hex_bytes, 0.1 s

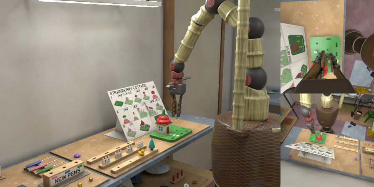R 207 514 1792, 0 100 -1, 78 0 -63, 14. Base. Camera 645, 0 21 98, 100 1 0

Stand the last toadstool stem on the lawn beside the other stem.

88E73E899800800800ED3800800800
